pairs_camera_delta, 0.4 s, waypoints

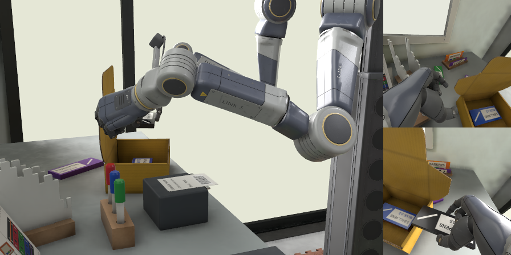R -139 -31 1417, 1 97 -23, -100 0 -4, 32, tips 15 14 124, 15 78 125, 6 45 63, -10 42 56, -22 42 51. L -153 -9 1001, -7 46 89, 99 -6 10, 32, tips 15 -14 124, 16 -79 125, 6 -44 75, -10 -40 66, -21 -39 59. Base. Camera 444, 0 -97 -25

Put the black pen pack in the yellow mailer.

R: position x=+11 y=+17 z=-98 rotation rx=-0.5 ry=+0.0 rz=-0.1 grip=-15 thumb thumb_x=+1 thumb_y=+18 thumb_z=-3 index index_x=+1 index_y=-18 index_z=-3 middle middle_x=+0 middle_y=+0 middle_z=+0 ring ring_x=+0 ring_y=+0 ring_z=+0 little little_x=+1 little_y=-1 little_z=+1 | L: position x=-37 y=+13 z=+53 rotation rx=+10.7 ry=+3.5 rz=+3.9 grip=+1 thumb thumb_x=+0 thumb_y=+1 thumb_z=+0 index index_x=+0 index_y=+0 index_z=+0 middle middle_x=+0 middle_y=+0 middle_z=+0 ring ring_x=+0 ring_y=+0 ring_z=+0 little little_x=+0 little_y=+0 little_z=+0 | base forward=+0 left=+0 turn_left=+0.0
